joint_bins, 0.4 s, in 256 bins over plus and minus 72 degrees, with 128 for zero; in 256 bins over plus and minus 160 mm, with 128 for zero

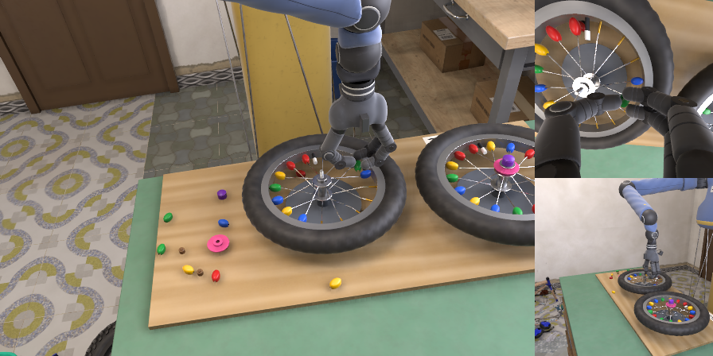R joints 83 24 -110 104 -69 -11 83, 651 -35 127, -1 1 -100, 6 100 1, 3, tips 0 -15 159, 15 7 158, -15 14 161. Torso joints 877. Camera 1359 -313 789, -74 9 -67, 22 97 -11

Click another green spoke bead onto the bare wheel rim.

130 136 125 118 133 134 102 0 128 128 128 128 127 128 128 127 127 129
